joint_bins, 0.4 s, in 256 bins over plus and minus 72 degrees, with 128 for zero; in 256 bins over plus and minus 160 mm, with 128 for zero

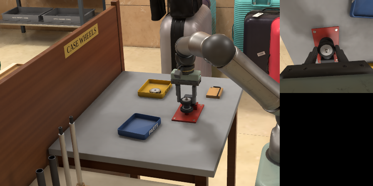R joints -39 44 -84 113 47 70 27, 450 -158 76, 0 0 -100, 100 -1 0, 51. Torso joints 379. Base. Camera 29 1478 885, 32 -85 -42, -94 -33 -6

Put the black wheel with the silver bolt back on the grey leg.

129 128 129 129 129 127 127 96 128 128 128 128
